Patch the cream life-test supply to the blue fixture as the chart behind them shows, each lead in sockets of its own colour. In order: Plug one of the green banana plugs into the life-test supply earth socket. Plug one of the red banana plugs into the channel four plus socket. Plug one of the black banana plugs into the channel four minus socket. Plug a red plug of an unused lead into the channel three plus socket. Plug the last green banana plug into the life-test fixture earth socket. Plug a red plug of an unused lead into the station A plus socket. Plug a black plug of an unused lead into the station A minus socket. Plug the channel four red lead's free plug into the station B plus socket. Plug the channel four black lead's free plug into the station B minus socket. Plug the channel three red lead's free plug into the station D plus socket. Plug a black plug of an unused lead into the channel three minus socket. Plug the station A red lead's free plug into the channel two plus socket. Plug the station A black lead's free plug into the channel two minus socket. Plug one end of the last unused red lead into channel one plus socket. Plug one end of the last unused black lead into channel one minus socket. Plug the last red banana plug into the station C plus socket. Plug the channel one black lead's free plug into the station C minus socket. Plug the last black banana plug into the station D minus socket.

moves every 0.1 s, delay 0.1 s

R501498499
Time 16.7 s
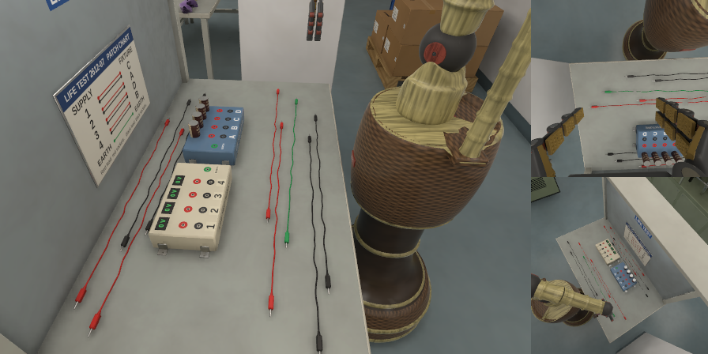C543 R541604547500600500493500400132e599478480

R501497499
R501492499e499494501
R501486499e499487501
R501479499e499481501
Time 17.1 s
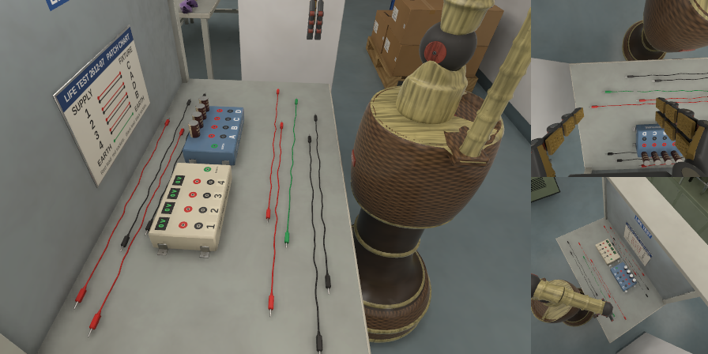C543 R541602547500600500493500400132e599478480

R501475498e499479500
R501471499e500478499
R501474499e500479500
R501477499e499480501
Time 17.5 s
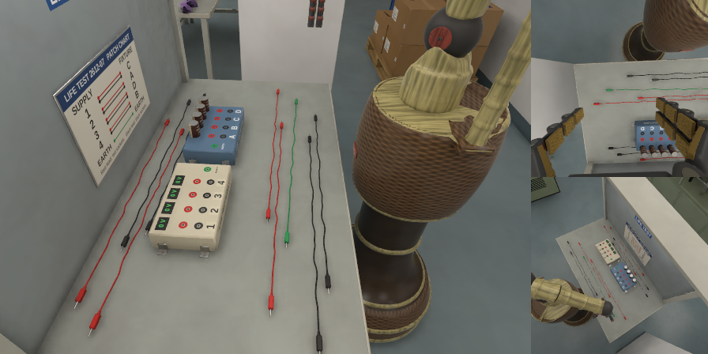C543 R541592547500600500493500400132e600469480

R501480499e498480502
R501479499e498479501
R501478498e499479501
R501476498e499479500
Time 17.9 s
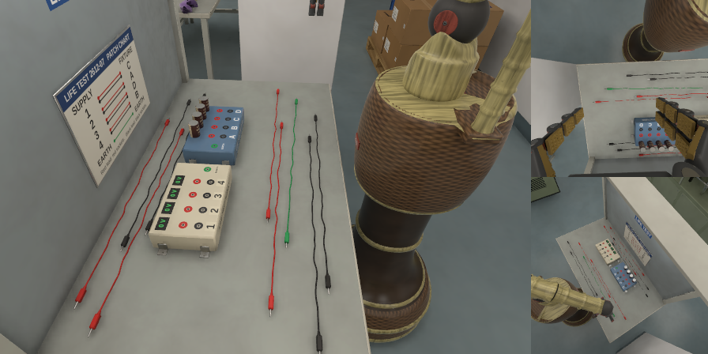C543 R541583547500600500493500400132e600460480

R501477498e499479501
R501477499e498479501
R501479499e498480502
R501478499e499480501
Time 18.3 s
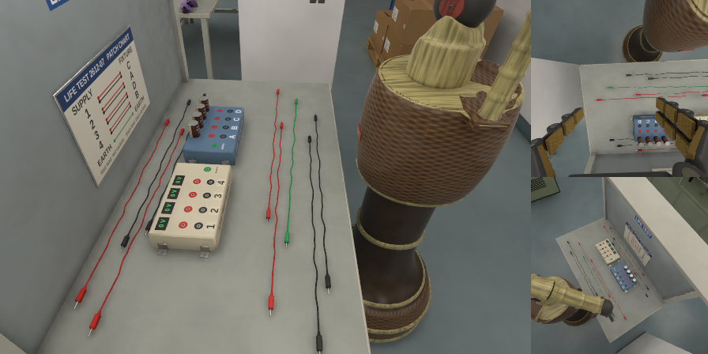C543 R541574547500600500493500400132e600451480

R501479499e499480501
R501478499e499480501
R502479499e499480501
R502482499e498481502
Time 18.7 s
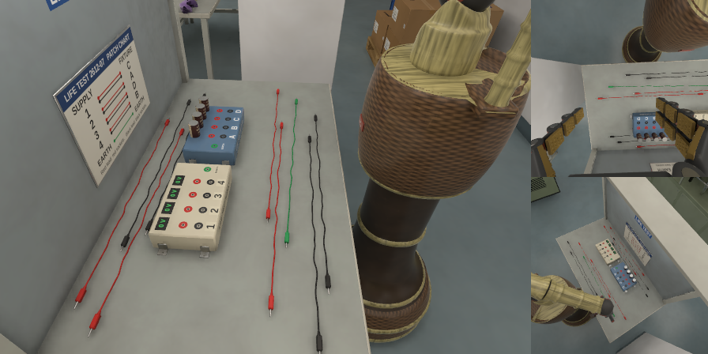C543 R541566547500600500493500400132e600443480

R501488498e497485503
R501495498
hold
hold
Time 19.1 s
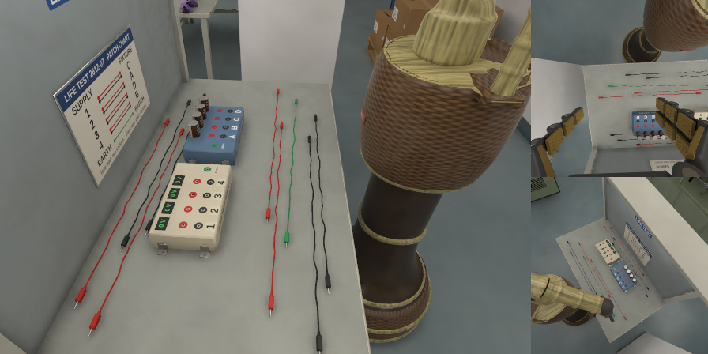C543 R541562547500600500493500400132e599436480

hold
hold
R498502492500499500460
R493506484500497500460
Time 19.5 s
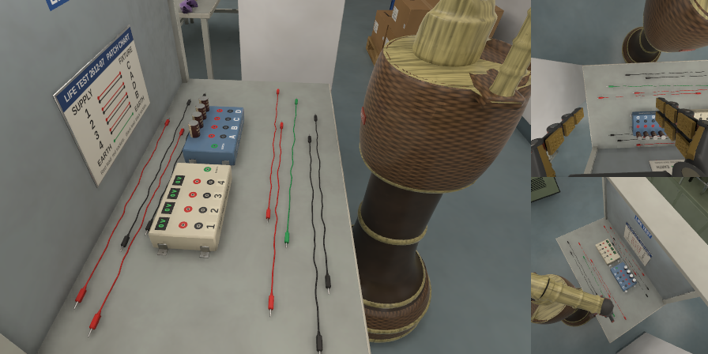C543 R541562547500600500493500400132e599437480

R489512474500495500460
R486515467500493501500
R483519460500491501500
R482522455499490501460
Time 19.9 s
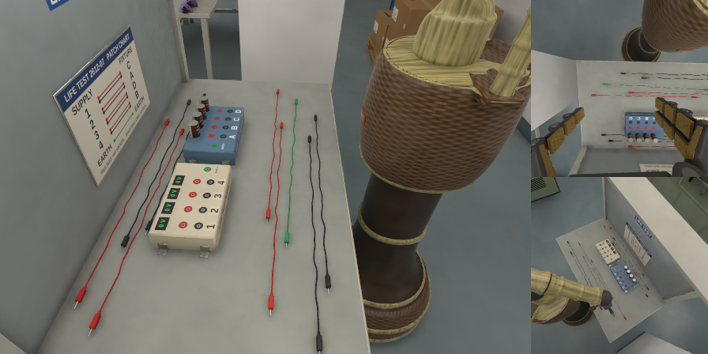C543 R535568536500600500502500400128e598437478

R482524453499489501460
R483525452499488502460
R484525451498487502460
R485525450498487502460
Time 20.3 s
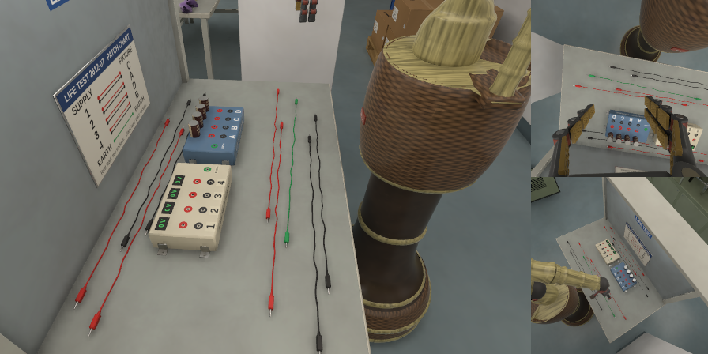C543 R527579516499600500518500402094e594439476

R486525451499487501460
R488525450499486501460
R488525450498486502460
R489525451498486502460
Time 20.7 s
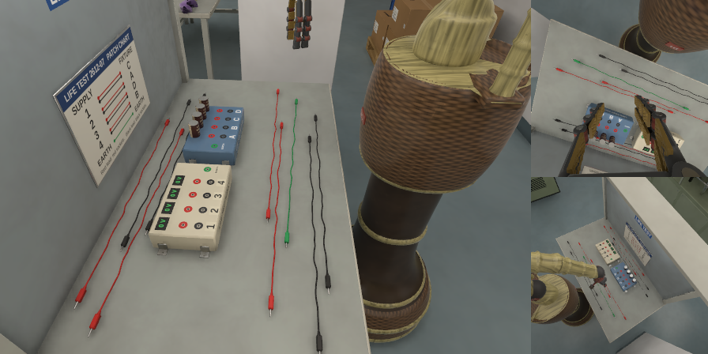C543 R522589498499600499534500406062e587441472

R490525451498485501500
R491526450498485501500
R492526450498485502500
R493526450498485502500
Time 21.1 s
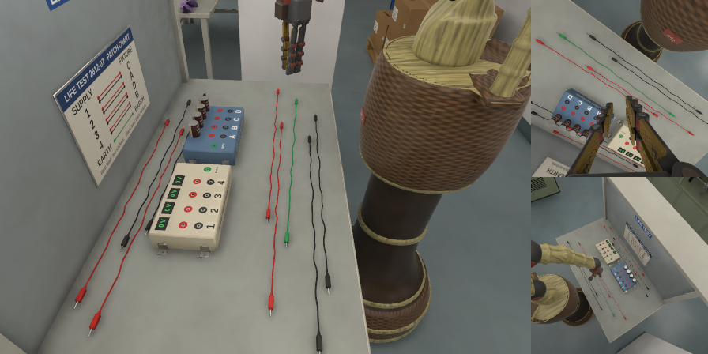C543 R517601477499600498553499415026e577446467

R494525450498485501500
R495526450498485501500
R495526451498485502500
R496526451498485502500
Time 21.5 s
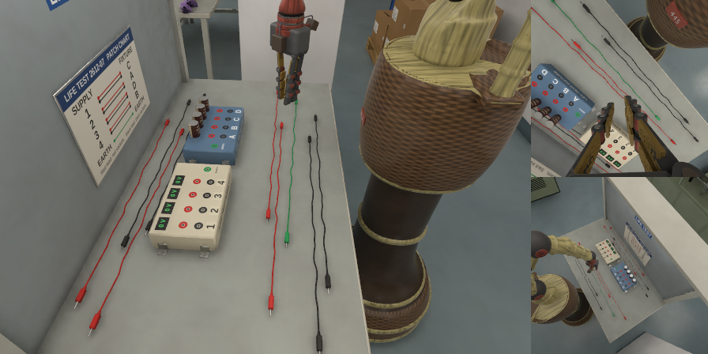C543 R514614452498600497572499431022e567452459

R497527451498486501500
R498527451498486501500
R498527451498486501500
R499527451498486501500
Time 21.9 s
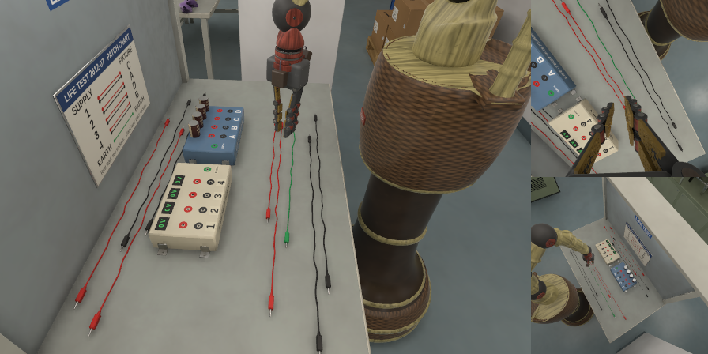C543 R512626431498600495585499447022e557460447

R500528452498486501500
R501529452498486501500
R501529452498487501500
R502529453498488501500
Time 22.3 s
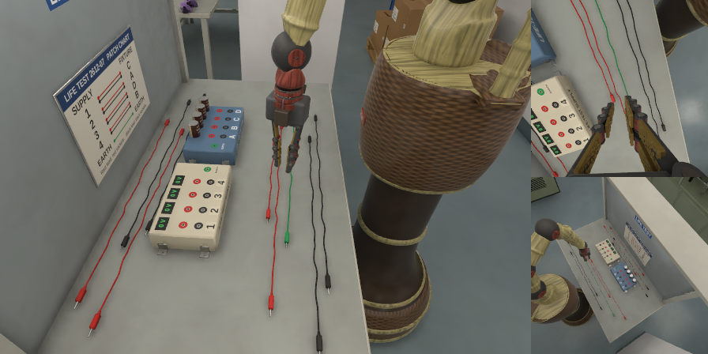C543 R512639410498600494594499465022e551471433

R503530455498488501500
R504531457498489501500
R503530462498491501500
R503528469499492501500
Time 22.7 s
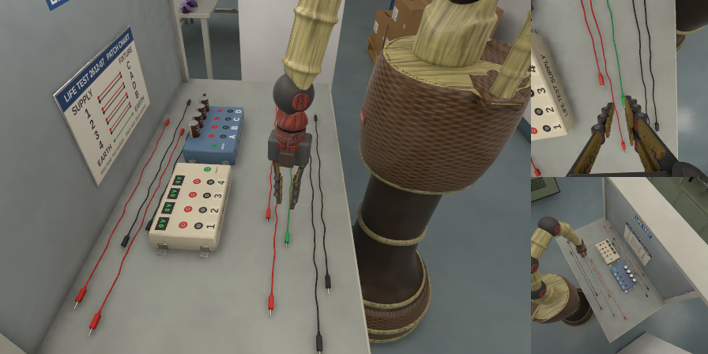C543 R514652391499600493598500481022e547484419

R503525477499494501500
R503522484498496501500
R502517492498498500500
R502513497499499500500
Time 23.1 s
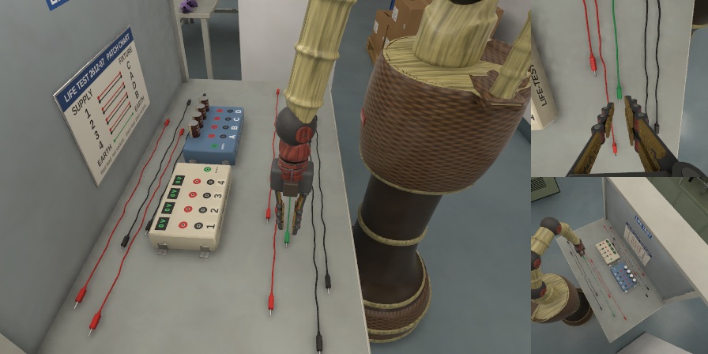C543 R515663382499600492599500488022e546495410

R501506500
R501502501
hold
R501498501
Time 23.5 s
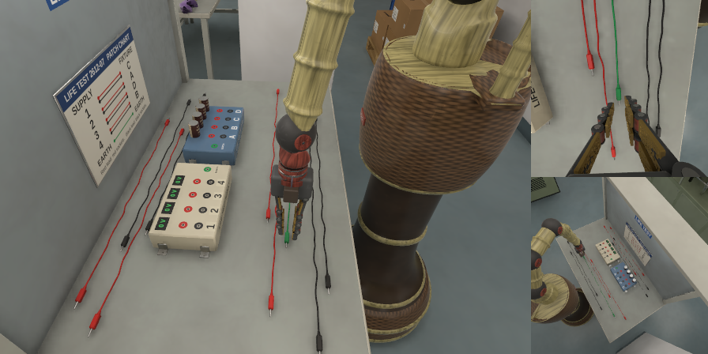C543 R515666381499600492599500489022e545498409

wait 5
R502497502
hold
R502497501
hold
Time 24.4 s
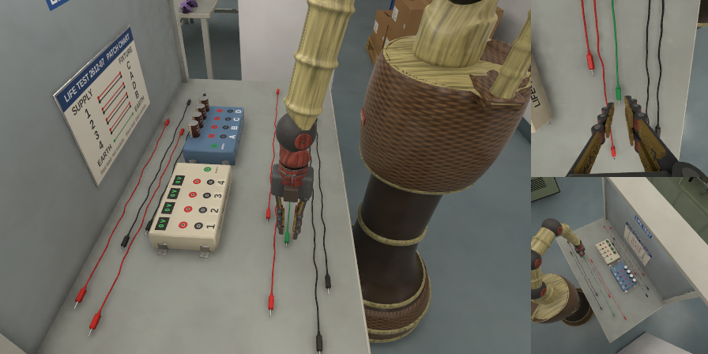C543 R515666382499600492599500489022e545498409

hold
R501506510
R502515517
R502521517
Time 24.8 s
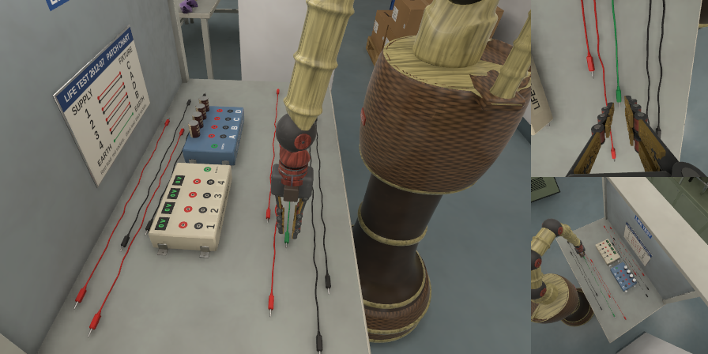C543 R515668384499600492599500489022e545499409

R501520510
R501516505
R502511502
R501505501500499500500
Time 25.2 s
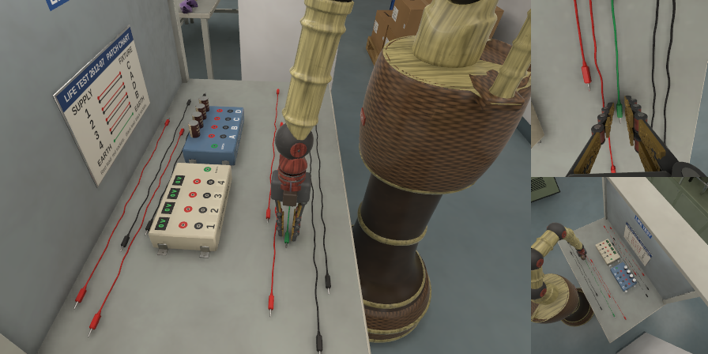C543 R515676387499600492599500489022e543507411

hold
R501500501
hold
hold
R501501501500500501478
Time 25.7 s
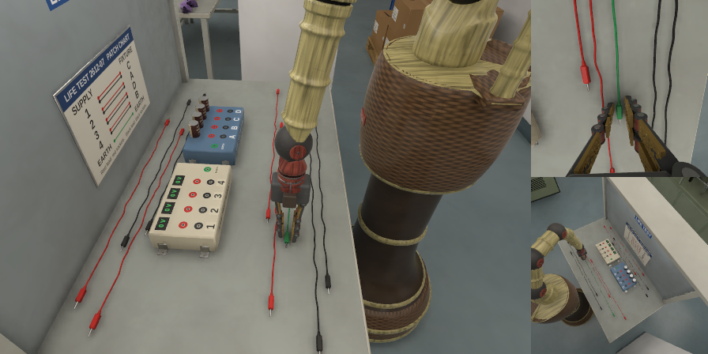C543 R515677387500600492599499490022e542508411

R501502501
hold
hold
R500502501499500501500
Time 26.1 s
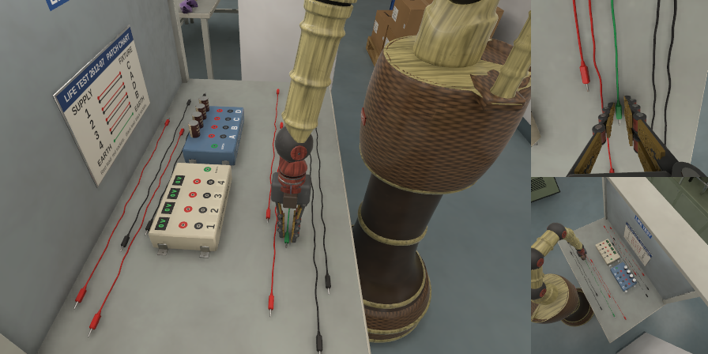C543 R516677387500600492599499489017e542508411

hold
hold
hold
hold
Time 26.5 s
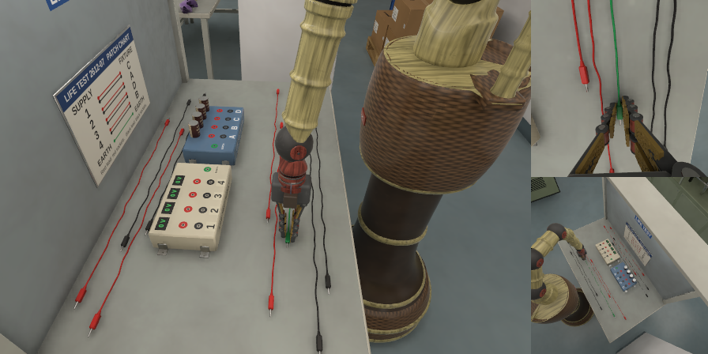C543 R516677387500600492599499489012e542508411

R499491502
R498481503500499501500
R497472506503497501500
R496468508507494501500
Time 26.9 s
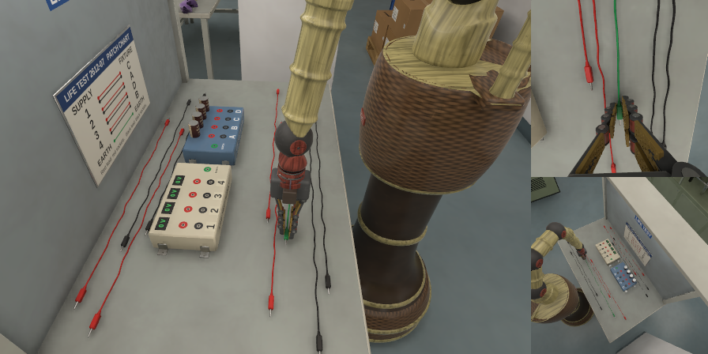C543 R515674388499600492599500490011e543505412

R494469511511491500500
R491471514513490501500
R488472517515489502500
R487473519516489503500
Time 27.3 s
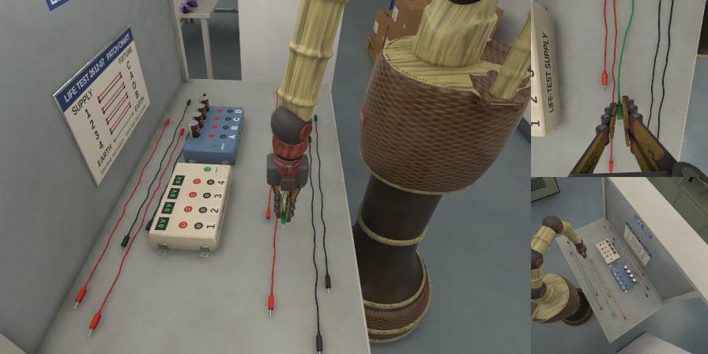C543 R512662392498600504600502501011e543494409

R486476519517489503500
R485479519517489504500
R485481518516489505500
R485483519516489505500
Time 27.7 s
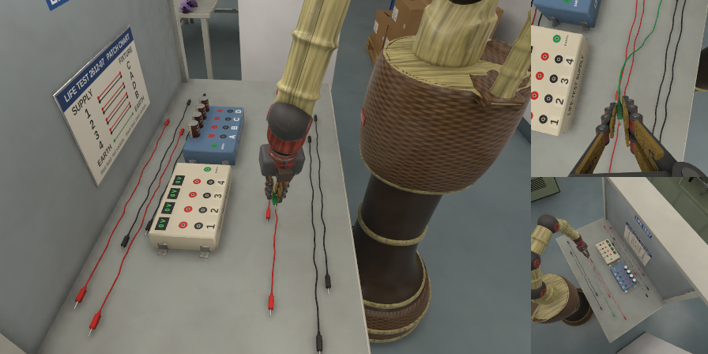C543 R505651400491596528598504520011e547490408

R485484518516489506500
R485485518517490506500
R485486518516490507500
R485486518516489508500
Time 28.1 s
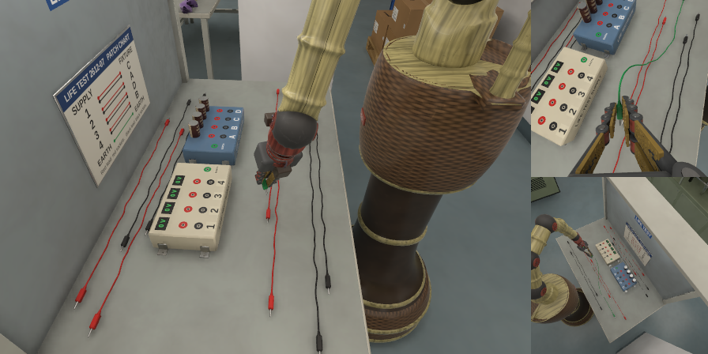C543 R499646407478586546593504535011e549491405

R485487518515489508500
R486488518515489508500
R485489517515489509500
R485490517515489510500
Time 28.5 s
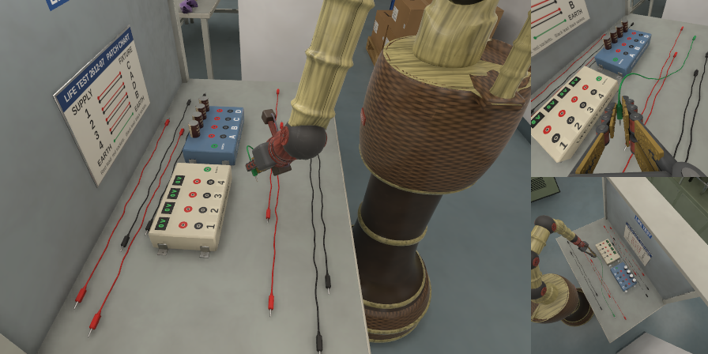C543 R492641415462572558586505550011e551495403

R484491517514489510500
R484491517513488510500
R483491518512488510500
R483491518512488511500
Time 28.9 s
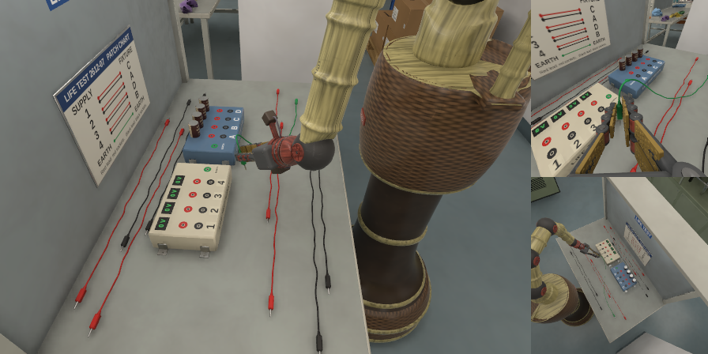C543 R485638421444554563576505564011e551501401

R482492518512488511500
R482494518512487511500
R480496518511487511500
R478498518510487512500
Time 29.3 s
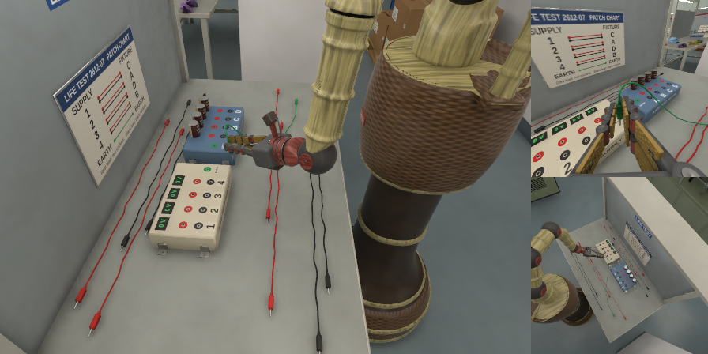C543 R477636429427534559563503577011e548509403

R477502516509487512500
R477506514508486511500
R479511511507487510500
R482515509506489508500
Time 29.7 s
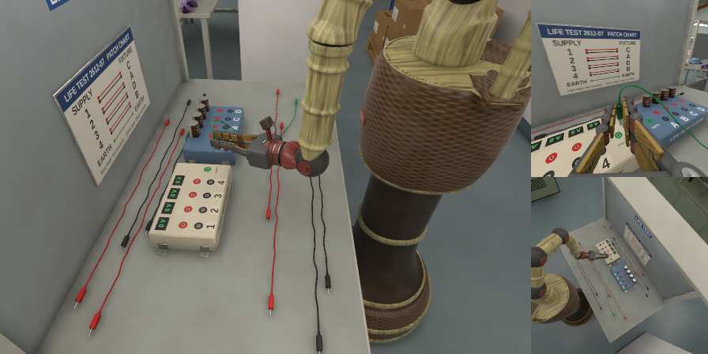C543 R467638435413515547548501588011e542522410

R486518506504493505500
R489520503
R491518501500498501500
R495513501
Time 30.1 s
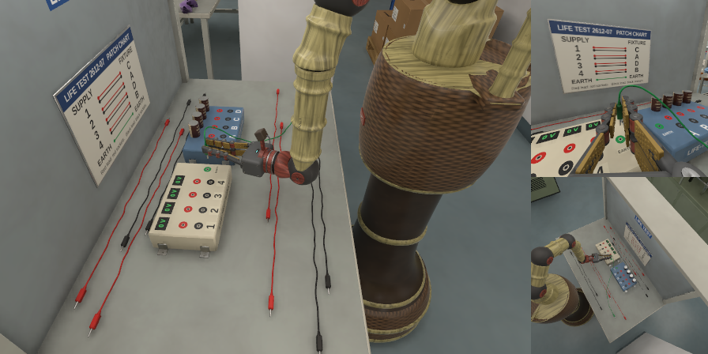C543 R461646436409507541541500591011e537536415

R498507502
hold
hold
hold
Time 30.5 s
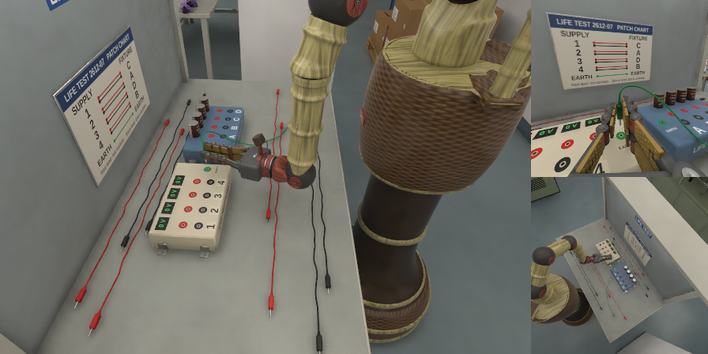C543 R460649437409507540540500592011e535541416

hold
R501505501
R502511501500500501500
R503512501
R502507500500500501500
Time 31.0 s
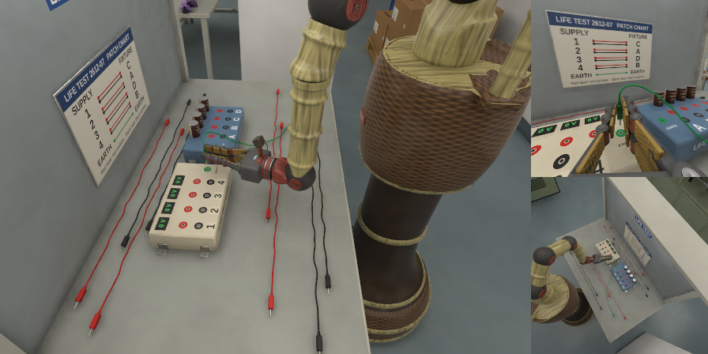C543 R460652437409506540540500592011e535544416

R501504501
R501504501
R501504501
R501503501
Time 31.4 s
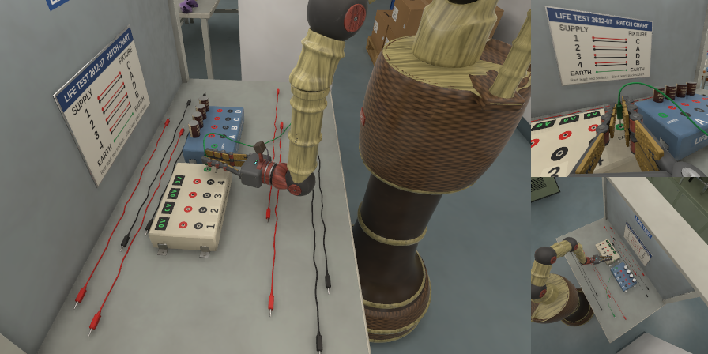C543 R460655437409506540540500591011e535547416

R501502501
R501502501
hold
hold
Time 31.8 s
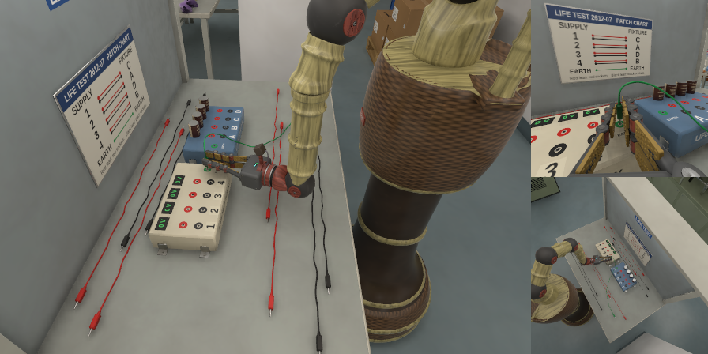C543 R460657437409505540540500591011e535549416

hold
R501502500499500499500
R501506500
R501508501
R501509501499500499500
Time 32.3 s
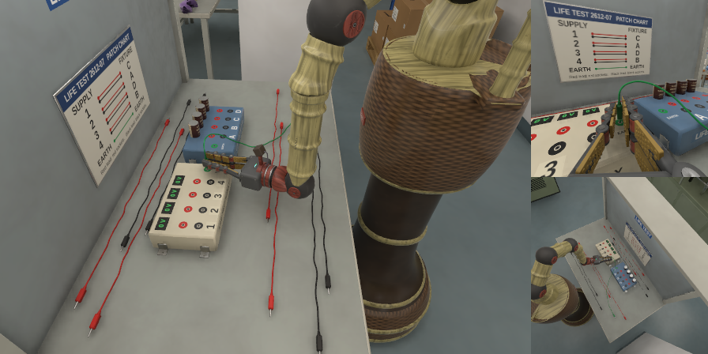C543 R460658437409506541541500591011e535550416

R501509501499500498500
R502510501499499497500
R502510501498499497500
R502511501498499496500
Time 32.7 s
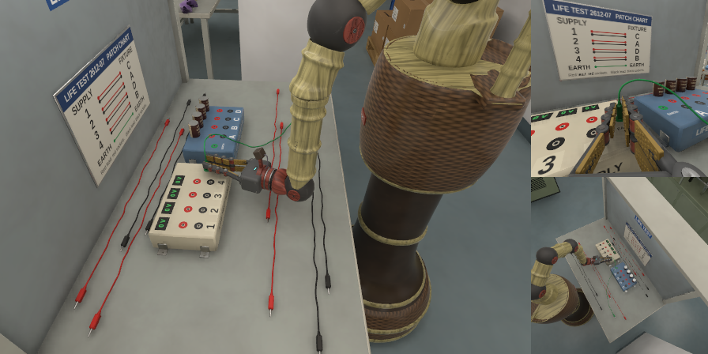C543 R460660437409506541541500591011e535553416

hold
hold
R502507501499499497500
R501502500500499498500
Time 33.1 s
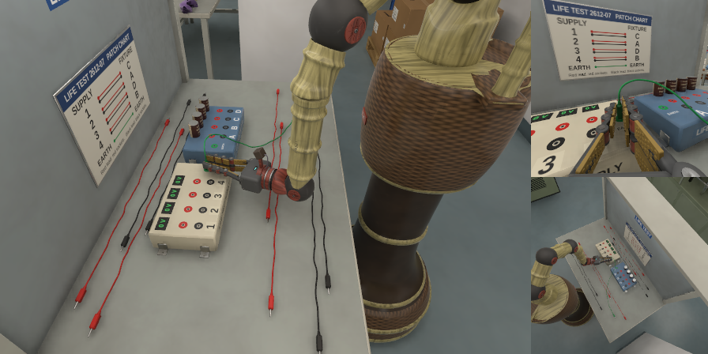C543 R460660437409506541541500591011e535553416

R501499500500500499500
R501497500500500500500
R501496500
hold
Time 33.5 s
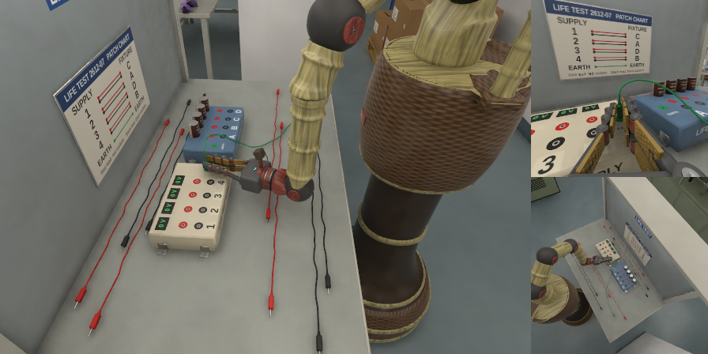C543 R460660437409506541541500591011e535552415

hold
R501496500500499501511
hold
hold
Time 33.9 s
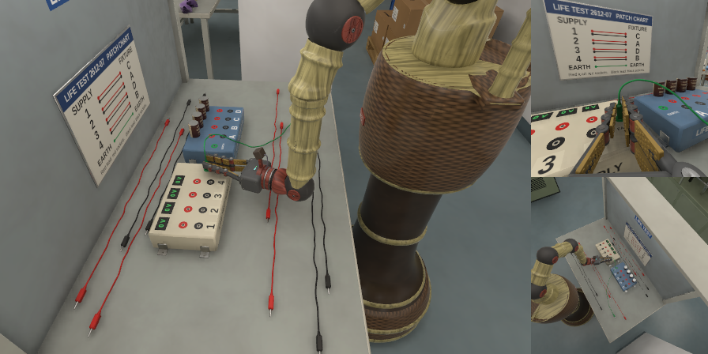C543 R460660437409506541541500591011e535552415

hold
hold
hold
hold
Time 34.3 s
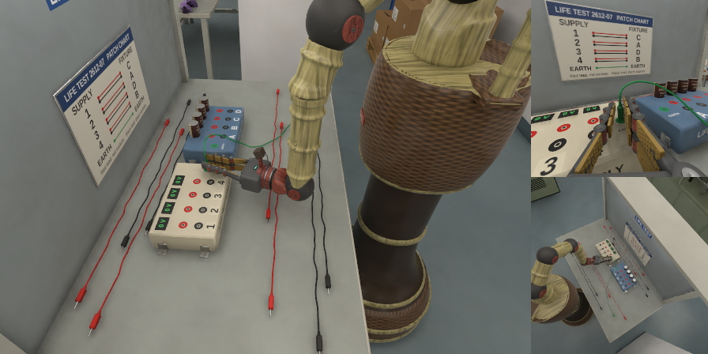C543 R460659436409505540540500592020e535552415

hold
R505498500
R513497496
R522495492
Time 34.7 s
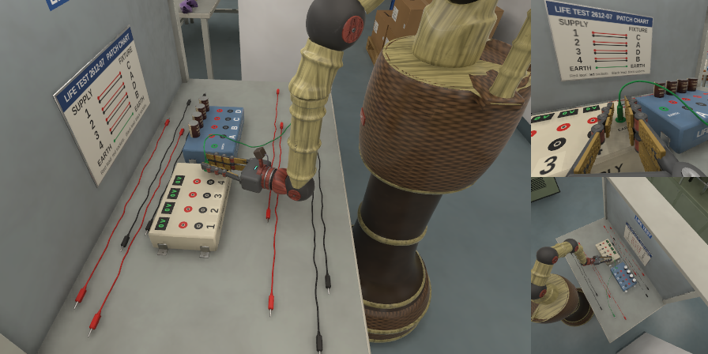C543 R460659437409505540540500592022e535552415

R531492488
R531489488499504498500
R525488492499511493500
R517487496499515490500
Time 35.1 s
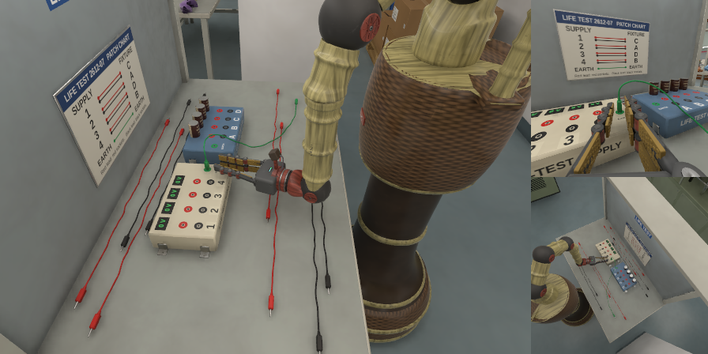C543 R471657432409507542542500591022e541548408

R514486498498516489500
R513486499497516489500
R512486499496516488500
R512487498495516488500
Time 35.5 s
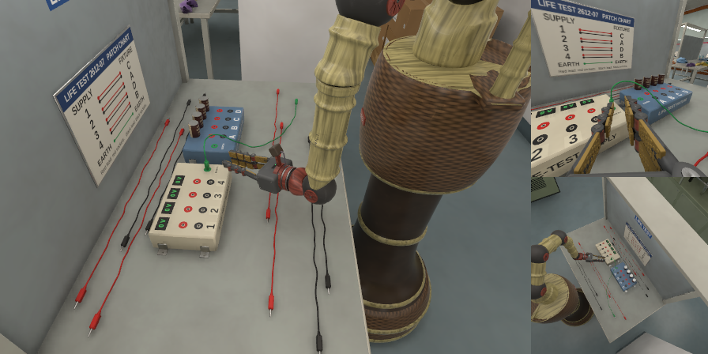C543 R477653431420519557557495582022e545534400

R511487496494516488500
R511488495493515488500
R511490493491515488500
R511492493490514488500
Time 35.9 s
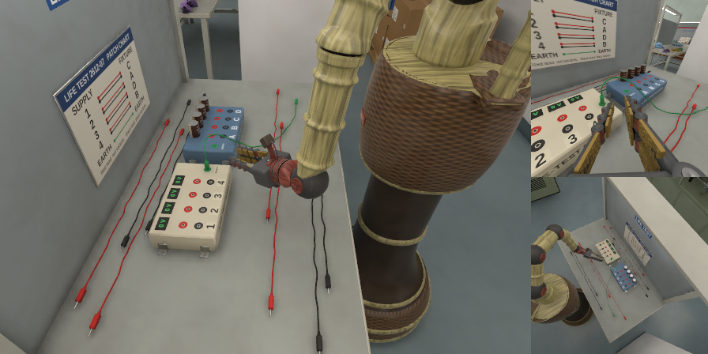C543 R483648429441538571574489567022e545520399

R510493491490514489500
R510495490489514489500
R510497489488513489500
R509498489487512490500
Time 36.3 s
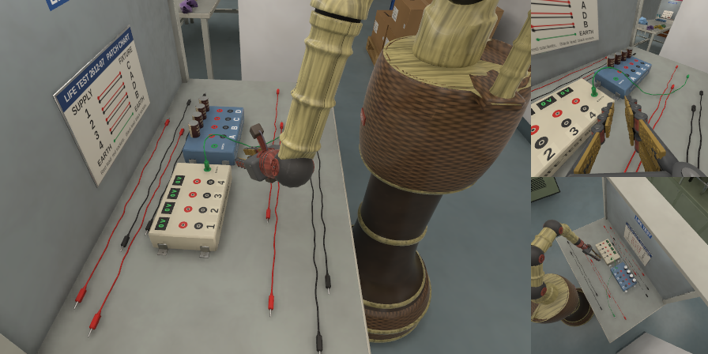C543 R487646425463556574583485553022e544510400

R510499489486512491500
R509500488486512492500
R509500488485512493500
R509501487484512493500
